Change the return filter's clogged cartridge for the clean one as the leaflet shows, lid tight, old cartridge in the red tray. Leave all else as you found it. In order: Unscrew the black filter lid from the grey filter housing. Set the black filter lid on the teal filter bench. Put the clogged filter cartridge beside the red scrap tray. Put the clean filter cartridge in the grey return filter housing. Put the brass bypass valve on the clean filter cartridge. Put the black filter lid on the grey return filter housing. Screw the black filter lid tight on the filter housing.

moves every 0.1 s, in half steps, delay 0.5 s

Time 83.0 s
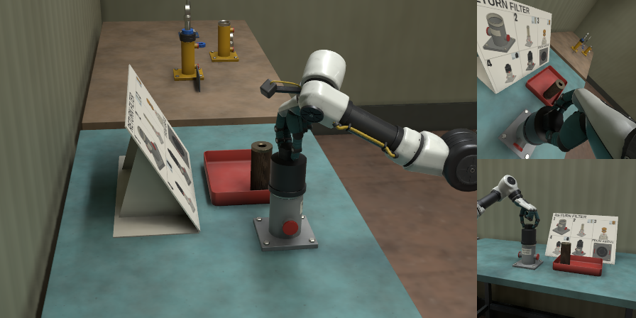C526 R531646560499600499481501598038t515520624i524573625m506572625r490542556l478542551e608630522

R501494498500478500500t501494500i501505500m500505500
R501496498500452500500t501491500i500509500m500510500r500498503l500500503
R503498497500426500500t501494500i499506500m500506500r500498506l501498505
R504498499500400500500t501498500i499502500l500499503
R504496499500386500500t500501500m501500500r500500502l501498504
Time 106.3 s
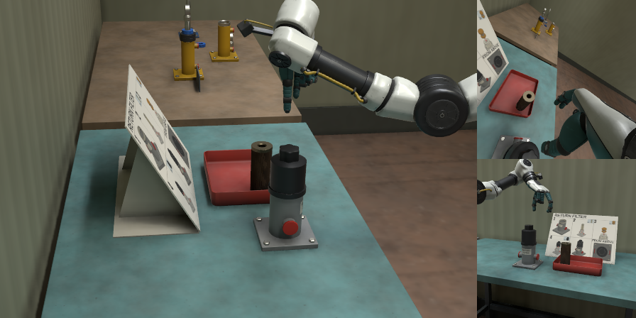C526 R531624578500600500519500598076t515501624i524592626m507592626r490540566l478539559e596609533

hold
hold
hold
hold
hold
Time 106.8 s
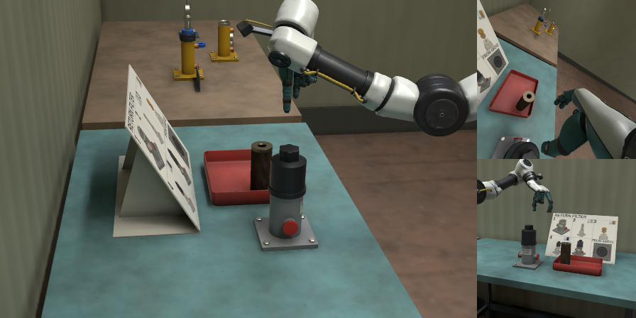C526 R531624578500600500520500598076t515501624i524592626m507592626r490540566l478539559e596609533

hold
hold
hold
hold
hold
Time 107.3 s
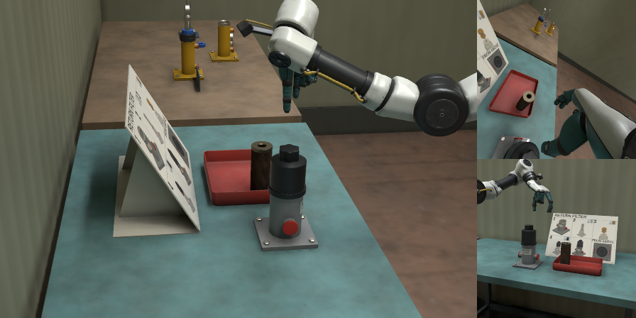C526 R531624578500600500520500598076t515501624i524592626m507592626r490540566l478539559e596609533

done
